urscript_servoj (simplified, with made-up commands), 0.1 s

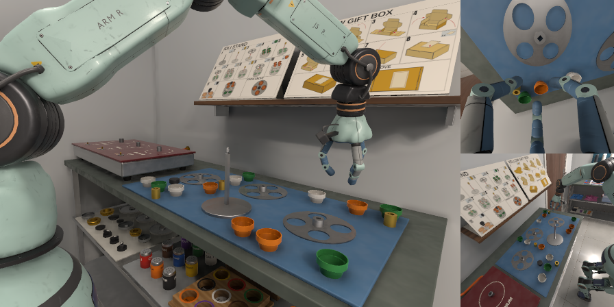R joints 27 34 76 17 52 -79, 571 -246 149, 24 6 -97, 70 68 22, 50, tips 0 -36 147, 28 16 147, -28 16 147. Torso joints 230. Base. Camera -63 -448 291, 72 68 -17, 69 -72 2
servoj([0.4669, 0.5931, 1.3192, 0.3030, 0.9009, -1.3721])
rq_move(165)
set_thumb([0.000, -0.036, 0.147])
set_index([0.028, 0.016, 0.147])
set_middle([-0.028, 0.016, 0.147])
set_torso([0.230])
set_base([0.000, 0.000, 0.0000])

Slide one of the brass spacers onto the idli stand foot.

servoj([0.4949, 0.6605, 1.2570, 0.3660, 0.8647, -1.2909])
rq_move(187)
set_thumb([0.000, -0.031, 0.145])
set_index([0.018, 0.010, 0.144])
set_middle([-0.018, 0.010, 0.144])
set_base([0.000, 0.000, -0.0001])
